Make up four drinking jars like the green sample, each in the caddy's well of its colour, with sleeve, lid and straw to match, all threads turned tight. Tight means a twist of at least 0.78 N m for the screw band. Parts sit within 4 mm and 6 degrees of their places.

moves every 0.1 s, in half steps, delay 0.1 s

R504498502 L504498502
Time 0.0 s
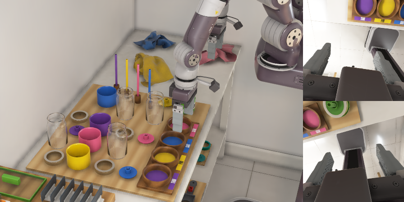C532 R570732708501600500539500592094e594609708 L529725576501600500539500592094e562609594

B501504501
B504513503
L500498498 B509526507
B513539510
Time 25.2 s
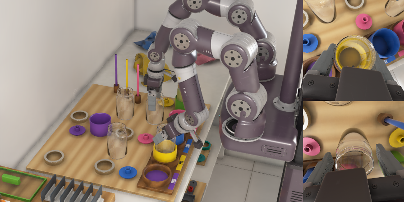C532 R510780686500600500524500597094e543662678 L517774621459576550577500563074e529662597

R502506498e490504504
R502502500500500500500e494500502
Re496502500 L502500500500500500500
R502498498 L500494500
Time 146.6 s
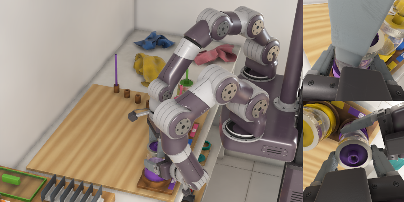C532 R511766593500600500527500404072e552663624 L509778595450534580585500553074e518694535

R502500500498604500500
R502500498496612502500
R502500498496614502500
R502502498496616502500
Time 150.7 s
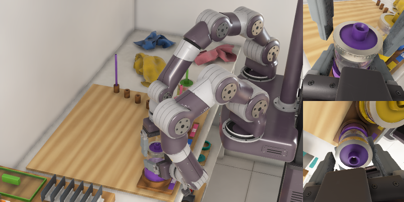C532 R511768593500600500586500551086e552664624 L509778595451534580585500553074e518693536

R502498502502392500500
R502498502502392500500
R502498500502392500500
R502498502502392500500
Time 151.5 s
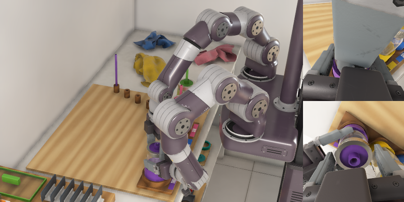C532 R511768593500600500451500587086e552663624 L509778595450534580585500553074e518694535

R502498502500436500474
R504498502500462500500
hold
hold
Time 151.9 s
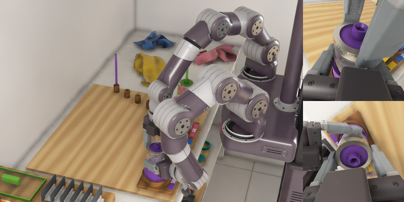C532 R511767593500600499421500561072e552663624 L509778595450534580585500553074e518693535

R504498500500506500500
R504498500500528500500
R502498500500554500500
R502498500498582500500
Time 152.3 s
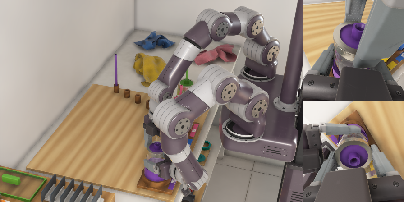C532 R511768593499600500429500571072e552663624 L509778595451534580585500553074e518693535

R502498502498604500500
R504498500498612500500
R504498500498614500500
R504498500498614502500
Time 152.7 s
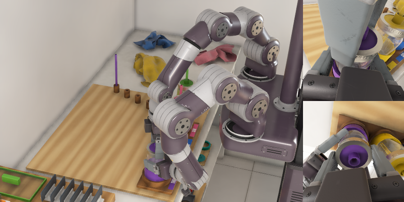C532 R511768593500600501495499600072e552664624 L509778595451534580585500553074e518693535

R502498500496612502500
R502500500496612502500
R502500498496614502500
R502500498496614502500
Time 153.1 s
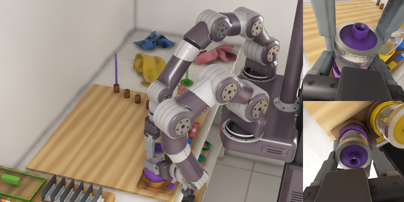C532 R511768593500600501570499572072e552664624 L509778595450534580585501553074e518693535

R502500498496612502500
R502500498496602504500
R502500498498588504500
R500498500498574502500
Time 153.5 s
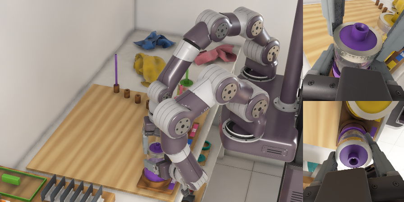C532 R511768593500600500600500506073e552664624 L509778595452534581586500551074e518693535

R500498502498558502500
R500498502498536502500
hold
hold
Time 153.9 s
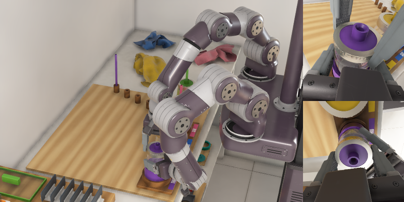C532 R511768593500600500597500474072e552664624 L509778596452535581586500551074e518693536

hold
R502498502500518502500
R502498502500530502500
R502498500500528500500
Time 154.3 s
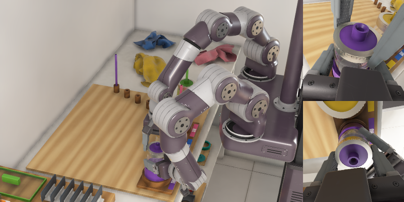C532 R511768593500600500596500471072e552664624 L509778596454535582587500549074e517693536

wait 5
R502498504
hold
hold
R502498504500510502514
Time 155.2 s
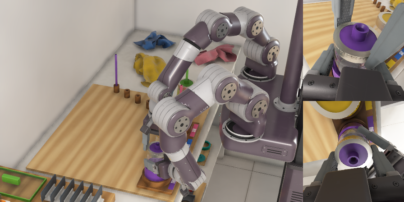C532 R511768593500600500594500465072e552664624 L509778596454535582587500549074e517692536

hold
hold
hold
R502482502
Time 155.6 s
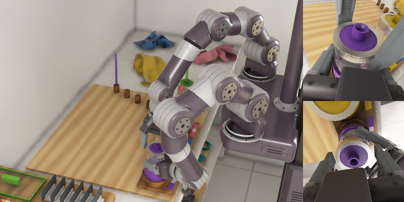C532 R511768593499600500592500462086e552664624 L509778595450535580585500553074e518693536

R502454502
R498434520498506500500
R487426554496516502500
R476440587494526504460
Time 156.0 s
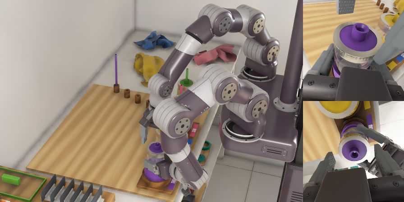C532 R510760594499600499591500460086e554658627 L509778595450534580585500553074e518693536

R469466611492534506460
R465486625492538506460
R461492631494540508500
R461494631494540508500
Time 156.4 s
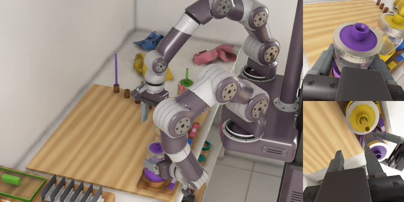C532 R504752615495600494580500440041e555650641 L509778595451535580585500553074e518693536

R463494631494540508500
R463496633496540508500
R463496633496540510500
R463496631496540510500
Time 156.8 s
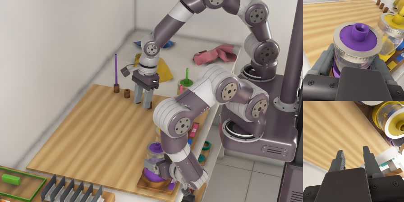C532 R495751642487599491560501420041e554648655 L509778595451535580585500553074e518693535

R461494633496540510500
R461494635498538510500
R461496633500536512500
R461496633500534512500
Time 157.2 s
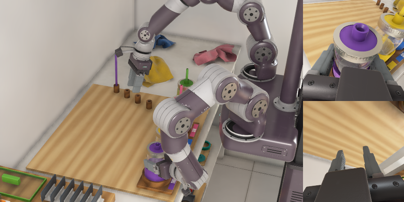C532 R487750669479597492535500406041e552649669 L509778595451535580585500553074e518693535

R461494635500532512500
R461494635500530510500
R461496635500530512500
R463494635500528512500
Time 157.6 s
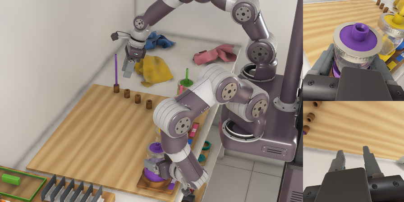C532 R478749696471595497512500401041e549653681 L509778595451535580585500553074e518693535

R463494635502526512500
R463494633502524512500
R463496631502524512500
R467496617502520510500
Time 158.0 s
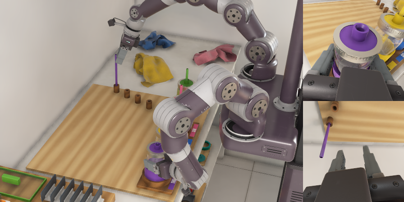C532 R470748723463593502494500400041e546662694 L509778595451535580585500553074e518693535

R476496591502514508500
R485496558502510506500
R493498526
hold
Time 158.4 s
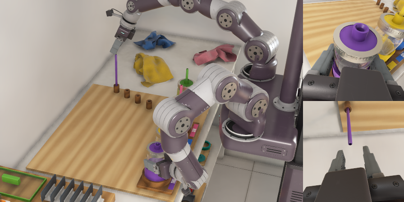C532 R464748743459591506483499401041e543673703 L509778596451535580585500553074e518693535

R502498500502500502500
hold
hold
R500506498
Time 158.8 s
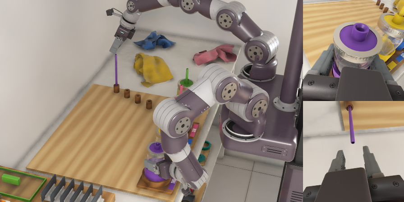C532 R464748743458591507482500402041e543673703 L509778596451535580585500553074e518693535

R498516496
R500536496
R502550500
R502556500
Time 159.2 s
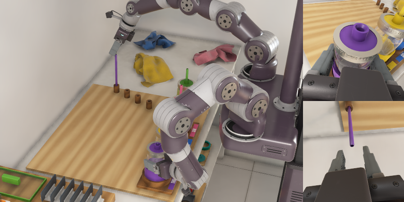C532 R464751743458591507482500402041e542675703 L509778596451535580585500553074e518693535

R500546500
R502532498
R502518500500500500468
hold
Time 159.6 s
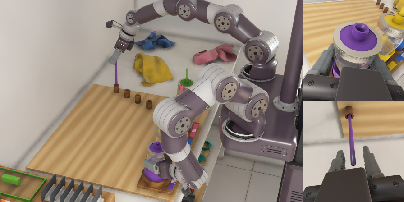C532 R464762743458591507482500402041e541681704 L509778596451535580585500553074e518693535

R504500500
hold
R502498500500500502497
hold
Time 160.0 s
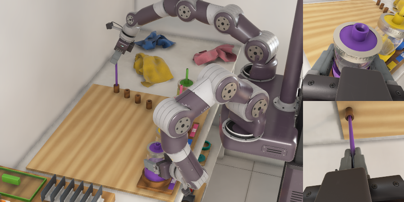C532 R464763743458591507482500402009e541682705 L509778596451535580585500553074e518693535

R502494500
R502468500
R502436500
R504402496500498498500
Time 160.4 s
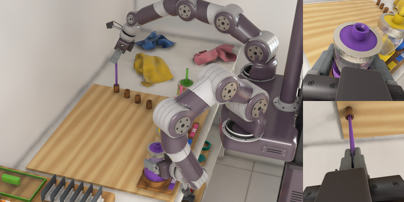C532 R464761743458590507482500402009e541680704 L509778596451535580585500553074e518693535

R506380486500496498500
R513378458500488500500
R524394427500480498500
R532418397500474498500
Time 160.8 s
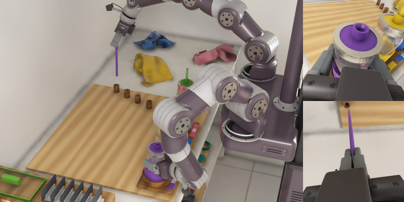C532 R465739739458590506486500401008e545666701 L509778596451535580585500553074e518693535

R537440379500470498500
R539460371498468498500
R539472369498468498500
R541482365498466496500
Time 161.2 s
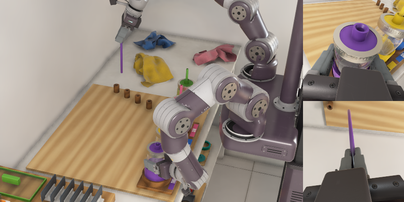C532 R471725716458591498506501400008e554649688 L509778596450534580585500553074e518693535

R541488363498464496500
R541490363498462498500
R541490365498462500500
R543488365498460498500
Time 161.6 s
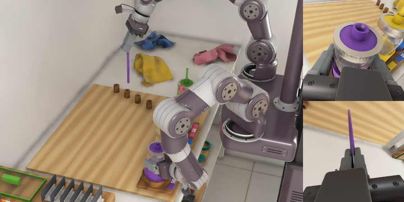C532 R479722688460591489530501405008e562640676 L509778596451534580585500553074e518693535

R543488363498458498500
R543490363498456498500
R545490363498456498500
R545488363498454500500
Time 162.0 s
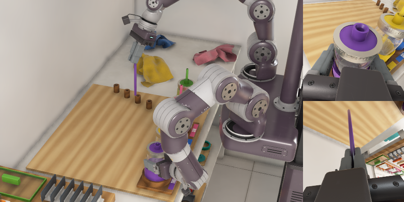C532 R488720661466591478556501417008e569635667 L509778596451534580585500553074e518693535

R545488363498454500500
R545488365498454500500
R545488367496452500500
R545488367496452498500
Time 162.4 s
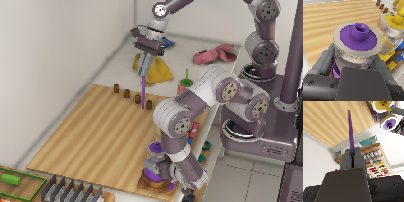C532 R497718632474591469579501439008e573633659 L509778596451534580585500553074e518693535

R545488367498452498500
R545492367498454500500
R543498375496456500500
R534514405496466500500
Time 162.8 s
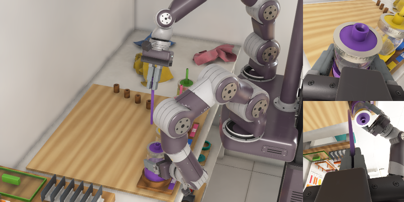C532 R506716605487591462595501468008e572634651 L509778596451534580585500553074e518693535

R523526439496478500500
R513522472
R506508490498496500500
hold
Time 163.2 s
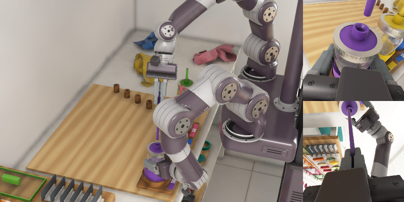C532 R510720591493591459599500485008e569637645 L509778595451534580585500553074e518693536

hold
R504502498
R504510494
R504524494
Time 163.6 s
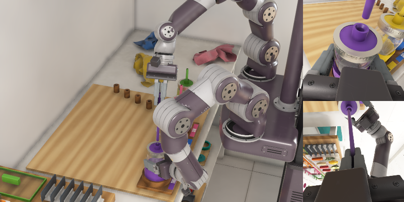C532 R510720590494591458599500486008e569637644 L509778595451534580585500553074e518693536

R502540498
R502562502
R502576502
R504582502
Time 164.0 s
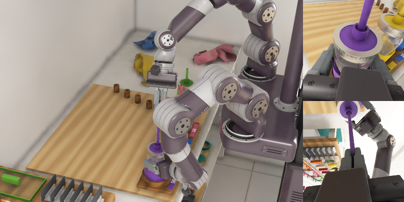C532 R510728589494591458599500485008e566640642 L509778595450534580585500553074e518693536

R504582500498500500500
R504578500
R504572502
R502558502
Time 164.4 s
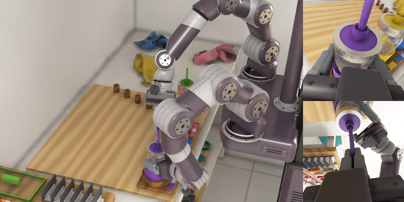C532 R511746589494591458599500485009e560648639 L509778595450534580585500553074e518693535

R502544500
R504528500
R504516500500500500525 L502498502500500500516
R504508500
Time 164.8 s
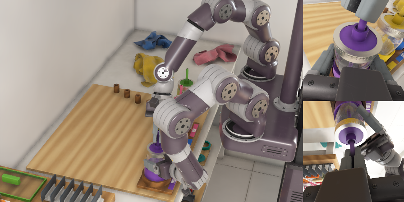C532 R510756589493591458599501485009e556654637 L509778595451534580585500553074e518693535

hold
hold
R502494502 L504498498
R502482502e508496504 L510492486
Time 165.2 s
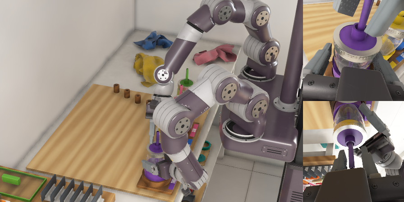C532 R511757589493591458599500485034e556654637 L509778596451534580585500553090e518693536

R504464502e514484508 L521486472
R504444502e520472510 L533478455
R504428502 L537470445
R506422510502500500500 L525452459
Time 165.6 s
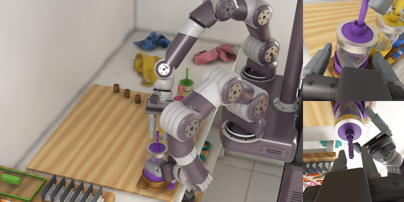C532 R511751589493591458599500485034e559651639 L513775590450534580585500553090e524691527

R505420522504502502500 L506432480500500500500
R509432548506504504500 L484406482
R514448570508508504540 L465392467500500500500
R520468582508510504540 L441402447494494494500
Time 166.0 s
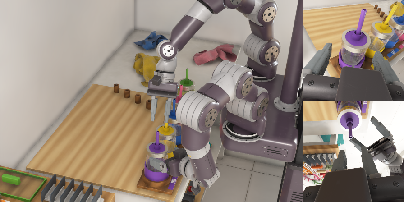C532 R512735594491591460599502484034e566642644 L514762583450535579585500553090e532675523

R520482586508512504540 L420426434488486488504
R520492588510514504524 L400450428486476488500
R520496590510516504500 L388466429484470490500
R520500592510518504500 L391478449480472490500
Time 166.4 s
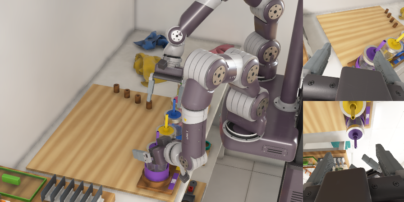C532 R515731611485593466597507476094e575635652 L499747570446545571579498561094e536652533

R520502592510518502500 L402484480472478489500
R522504593510520502500 L416490518458484487500
R522504593508520502500 L429492550448488489500
R520504586508520502500 L450488569450486499500
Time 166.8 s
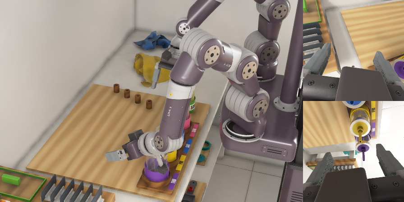C532 R519731630479594474593511464094e583632658 L478744564441562551569506572094e534643547

R520504580508518500500 L470486577458482509500
R520502576510518500500e504476512 L502486576466480519500e554494593
R518502576510520500500e500472510 L542486569475480525500e570504578
R520504578510522500500e504482512 L571488554475488523500
